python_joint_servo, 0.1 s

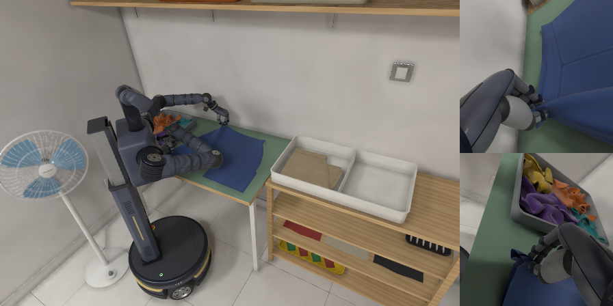R joints 68 -10 -87 112 64 -68 13, 192 223 840, 0 0 -100, -28 96 0, 2, tips 14 35 123, 21 52 125, 5 52 125, -13 47 121, -28 49 110. L joints 70 66 -74 85 92 -52 -17, 596 370 824, 0 0 -100, -85 53 0, 2, tips 17 -32 125, 22 -49 125, 4 -48 126, -13 -47 122, -28 -49 109. Torso joints 585. Base. Camera 107 -1300 1880, 23 77 -60, 93 -35 -9
right.servo_j([1.182, -0.182, -1.517, 1.950, 1.113, -1.191, 0.234])
right.gripper.move(0.002)
right.move_thumb(0.014, 0.035, 0.123)
right.move_index(0.021, 0.052, 0.125)
right.move_middle(0.005, 0.052, 0.125)
right.move_ring(-0.013, 0.047, 0.121)
right.move_little(-0.028, 0.049, 0.110)
left.servo_j([1.219, 1.145, -1.286, 1.487, 1.609, -0.900, -0.296])
left.gripper.move(0.002)
left.move_thumb(0.017, -0.032, 0.125)
left.move_index(0.022, -0.049, 0.125)
left.move_middle(0.004, -0.048, 0.126)
left.move_ring(-0.013, -0.047, 0.122)
left.move_little(-0.028, -0.049, 0.109)
torso.move(0.585)
base.move(0.000, 0.000, 0.000)

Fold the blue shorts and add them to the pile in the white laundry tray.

right.servo_j([1.268, -0.156, -1.513, 1.977, 1.182, -1.154, 0.259])
right.gripper.move(0.000)
right.move_thumb(0.016, 0.047, 0.120)
right.move_index(0.021, 0.044, 0.122)
right.move_middle(0.004, 0.049, 0.123)
left.servo_j([1.238, 1.139, -1.285, 1.494, 1.592, -0.917, -0.261])
left.gripper.move(0.000)
left.move_thumb(0.017, -0.050, 0.119)
left.move_index(0.020, -0.040, 0.121)
left.move_middle(0.004, -0.042, 0.123)
left.move_ring(-0.013, -0.048, 0.122)
